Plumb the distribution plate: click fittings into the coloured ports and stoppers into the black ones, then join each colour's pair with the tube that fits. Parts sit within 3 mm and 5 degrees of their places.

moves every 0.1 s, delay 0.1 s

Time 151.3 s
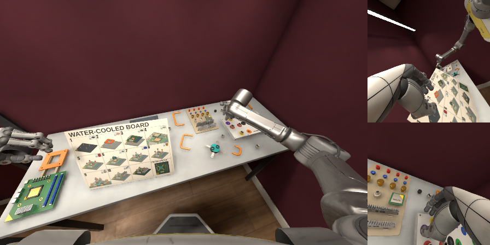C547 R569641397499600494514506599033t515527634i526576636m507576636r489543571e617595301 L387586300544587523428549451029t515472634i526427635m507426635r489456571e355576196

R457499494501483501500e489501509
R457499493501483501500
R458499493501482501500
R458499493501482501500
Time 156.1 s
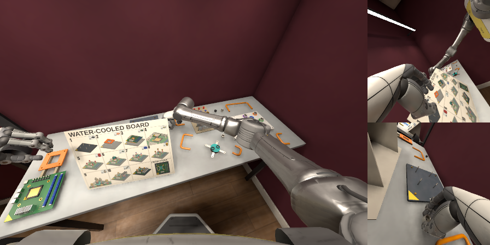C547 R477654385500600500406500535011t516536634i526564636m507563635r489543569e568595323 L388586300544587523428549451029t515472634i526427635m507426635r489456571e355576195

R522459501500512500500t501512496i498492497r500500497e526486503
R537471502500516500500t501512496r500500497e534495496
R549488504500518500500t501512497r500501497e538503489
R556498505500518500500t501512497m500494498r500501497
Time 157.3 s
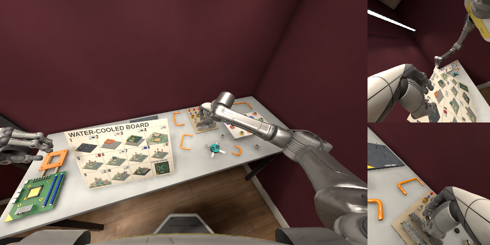C547 R539641391500600500457500590010t516535634i526562636m507562635r489547560e611595304 L387586300544587523428549451029t515472634i526427635m507426635r489456571e355576196

R555499505500518500500t500513496e522497484
R555499505500518499500t500512496e520495486
R555499505500518499500t500512496e517497486
R553501504500517499500t500512496e514498486
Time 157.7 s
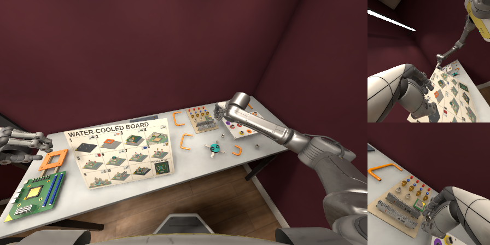C547 R562641393500600500483500599010t516536634i526562636m507562635r489547560e620594297 L387586300544587523428549451029t515472634i526427635m507426635r489456571e354576196

R547503503500516500500t500512497e511499488
R533508502500511500500t500512497
R520511501500505499500t500512497
R509508500501502499500t500513496
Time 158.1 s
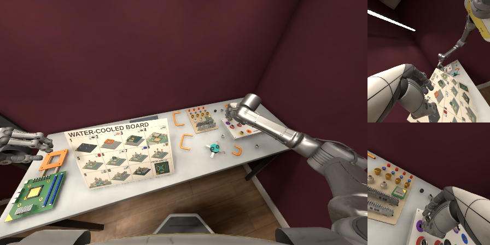C547 R577644395500600500499500600010t516535634i526562636m507562635r489547560e624594293 L387586300544587523428549451029t515472634i526427635m507426635r489456571e354576196

Rt500513496
R500499499t500513496
Rt500513496
Rt500512496
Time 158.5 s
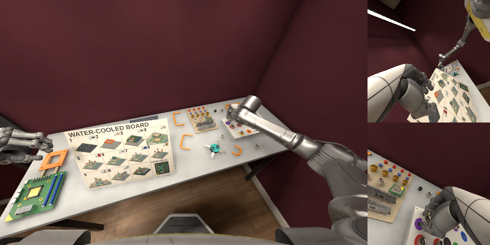C547 R578645395500600500500500600010t516535634i526562636m507562635r489547560e624595292 L387586300544587523428549451029t515472634i526427635m507426635r489456571e354576196

Rt500512496
R500500499t500512496
Rt500512497
Rt500512497
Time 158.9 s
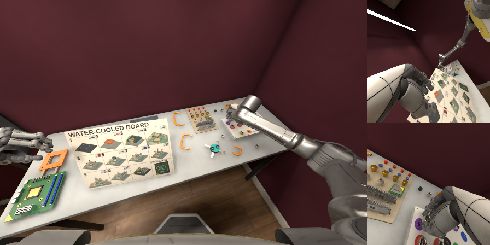C547 R578645395500600500500500600010t516535634i526562636m507562635r489547560e624595293 L387586300544587523428549451029t515472634i526427635m507426635r489456571e354576196

Rt500512497
Rt500513496
Rt499513496m500495498
R501502499t499513496
R501506499t499512496
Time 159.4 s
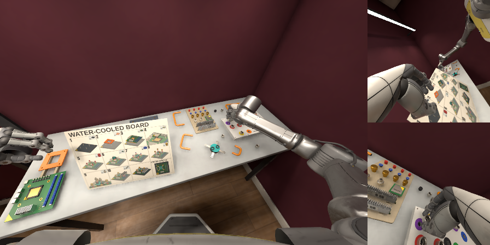C547 R578645395500600500500500600010t516535634i526562636m507562635r489547560e624595293 L387586300544587523428549451029t515472634i526427635m507426635r489456571e354576196

R500509499501500500500t499512496
R500510499t499512496
R500509499t499512496
R501507499t499512496
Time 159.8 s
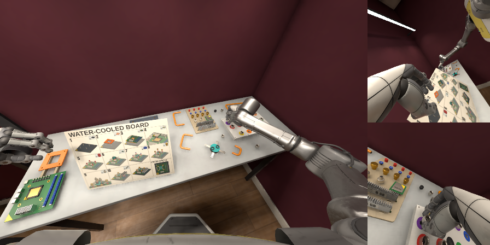C547 R578649395500600501500499600010t516536634i526562636m507562636r489547560e622598292 L387586300544587523428549451029t515472634i526427635m507426635r489456571e354576196

R501505499t499512496
R501504499t499512496
R501504499t499512496
R501503499t499512497
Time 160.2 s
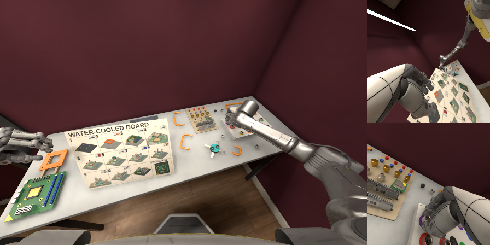C547 R578651395500600501500499600010t516536634i526562636m507562636r489547560e622598291 L387586300544587523428549451029t515472634i526427635m507426635r489456571e354576196

Rt499512497
Rt499512496
Rt499512496
Rt499512496
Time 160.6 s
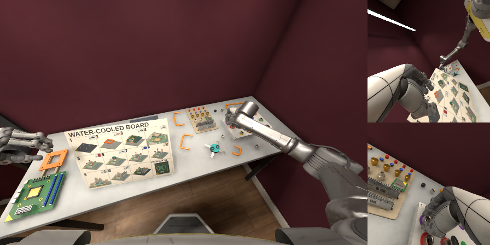C547 R578652395500600501500499600010t516536634i526562636m507562636r489547560e622599291 L387586300544587523428549451029t515472634i526427635m507426635r489456571e354576196

Rt499512496
R500500499500499500500t499506499i499497499m500497499
R500500499500496500500t500500501i500500501m500499500
R501499499500496500500t500499500i500501500m500501500
hold
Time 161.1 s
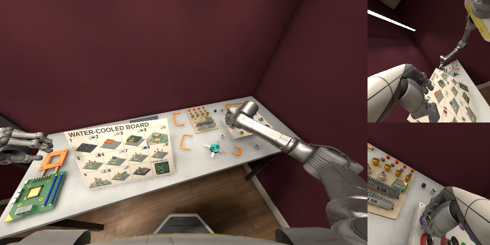C547 R578652395500600501498499600012t516534634i526563636m507562636r489547560e622598291 L387586300544587523428549451029t515472634i526427635m507426635r489456571e354576196

Rt500500499i500501499m500501499
Rt500499500i500502500m500501500
Rt499496500i500506500m500506500
R500497499t499491500i500511500m500512500r500498505
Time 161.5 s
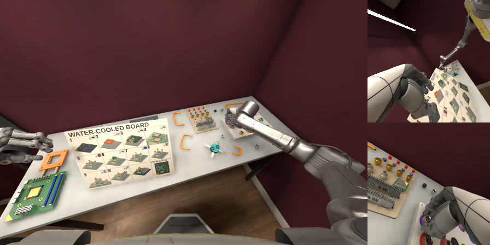C547 R578652395500600501496499600015t516533634i526564636m507564636r489547560e622598291 L387586300544587523428549451029t515472634i526427635m507426635r489456571e354576196

R500493499500501500500t499493500m500508500r500497507
R501488500499503500500t500497500i499504500r500497507
R501487495497504500500t500501500i499499500r500499505
R500489488494502500500t500503500r500500504
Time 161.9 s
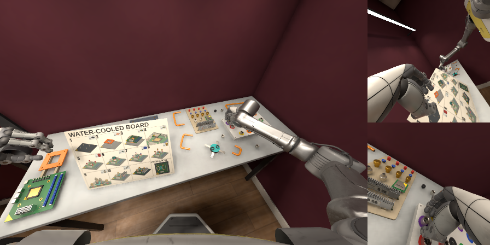C547 R578650395501600500498500600032t514526634i526575636m507574636r489543567e622597292 L387586300544587523428549451029t515472634i526427635m507426635r489456571e354576196

R500493486494500500500
R501498489496500500500t500501500
R501503494
R501507497
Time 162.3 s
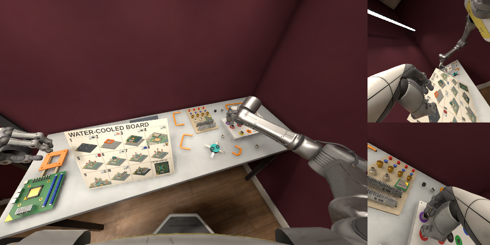C547 R578647390500600493500507600029t515528634i525573636m507574636r489543571e624595292 L387586300544587523428549451029t515472634i526427635m507426635r489456571e354576196

R501510499
R501514498
R501516498i501502500m500501500
R502515497
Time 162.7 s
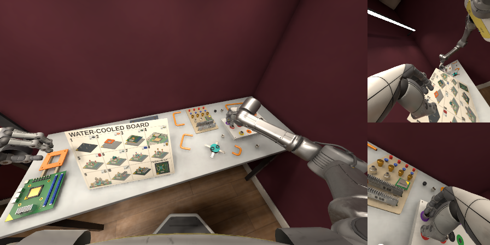C547 R578649391500600495500505600026t515528634i525570635m507571634r489543571e624596292 L387586300544587523428549451029t515472634i526427635m507426635r489456571e355576196

Ri501504501m500503501
R501514496i501505502
Rm500504502
R501509496i501506503m500505503
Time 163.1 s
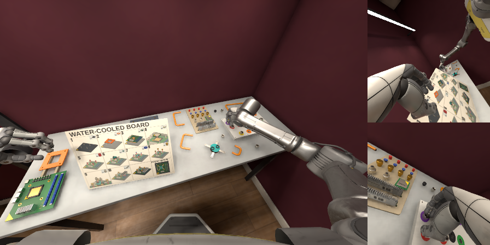C547 R578649391500600496500504600026t515528634i525570634m507571634r489543571e624597292 L387586301544587523428549451029t515472634i526427635m507426635r489456571e355576197

R501501495i502507503
R497494490498498500500t500499500i502509502m500507502e506493499
R489488481500494500500
R481486471502491501500t500499500i500502500m500501500
